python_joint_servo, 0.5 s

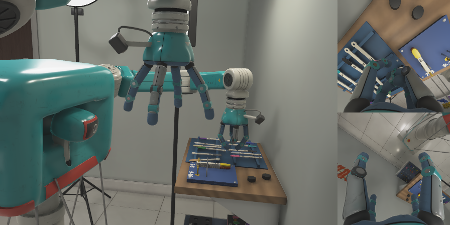R joints 117 56 -74 100 121 -99 -17, 405 -141 257, 0 0 -100, 0 100 0, 126, tips 0 -73 123, 72 0 123, 0 72 123, -72 0 123. L joints 72 64 -54 98 -91 98 -27, 493 300 62, 1 0 -100, 24 -97 0, 0, tips 0 -12 106, 15 0 123, 0 16 78, -15 0 123. Torso joints 340. Base. Camera 546 -604 355, -28 94 -21, 96 29 3
right.servo_j([2.041, 0.977, -1.297, 1.749, 2.111, -1.724, -0.305])
right.gripper.move(0.126)
right.move_thumb(0.000, -0.073, 0.123)
right.move_index(0.072, 0.000, 0.123)
right.move_middle(0.000, 0.072, 0.123)
right.move_ring(-0.072, 0.000, 0.123)
left.servo_j([1.256, 1.111, -0.951, 1.714, -1.594, 1.707, -0.475])
left.gripper.move(0.000)
left.move_thumb(0.000, -0.012, 0.106)
left.move_index(0.015, 0.000, 0.123)
left.move_middle(0.000, 0.016, 0.078)
left.move_ring(-0.015, 0.000, 0.123)
torso.move(0.340)
base.move(0.000, 0.000, 0.000)

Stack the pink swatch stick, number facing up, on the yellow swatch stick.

left.servo_j([1.249, 1.125, -0.941, 1.587, -1.611, 1.707, 0.326])
left.move_thumb(0.000, -0.014, 0.103)
left.move_middle(0.000, 0.017, 0.079)
left.move_ring(-0.016, 0.000, 0.123)
